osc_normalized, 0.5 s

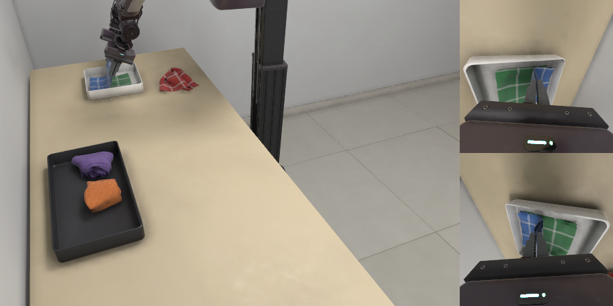R 565 -204 93, 39 31 -87, -87 -17 -45, 3. L 547 -56 92, 46 -7 -88, 88 13 45, 2. Base. Camera 388 1526 803, -17 -79 -60, -98 21 0

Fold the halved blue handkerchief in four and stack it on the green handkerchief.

[-0.001, -0.010, 0.004, 0.000, 0.000, 0.000, 0.94, 0.001, -0.006, 0.000, 0.000, 0.000, 0.000, 0.94, 0.000, 0.000, 0.000]
